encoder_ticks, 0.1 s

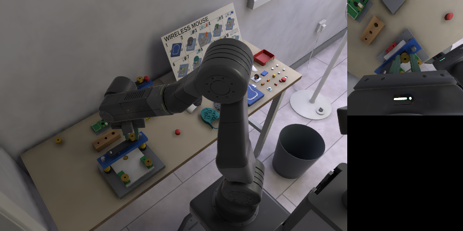R joints -34 21 97 0 62 70, 430 174 130, 0 0 -100, -58 -81 0, 25. Torso joints 365. Base. Camera -125 396 945, 51 -38 -77, -62 -79 -2
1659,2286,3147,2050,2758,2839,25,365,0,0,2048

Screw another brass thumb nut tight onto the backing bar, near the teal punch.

1659,2286,3147,2050,2759,3163,0,365,0,0,2048
